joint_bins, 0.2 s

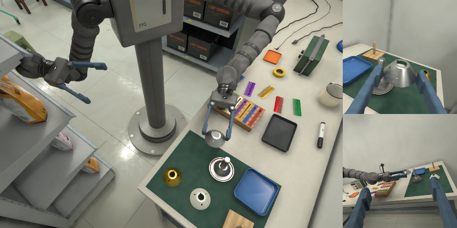R joints -13 21 57 139 -99 98 -53, 346 -322 273, 68 73 -7, 71 -68 -21, 124. L joints 80 40 -107 107 -16 -32 -64, 643 10 129, 72 -66 -23, -67 -74 0, 71. Camera 895 -295 797, -50 24 -83, 44 90 0

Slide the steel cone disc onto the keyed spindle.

128 128 128 128 128 128 128 255 118 129 148 107 94 176 127 130
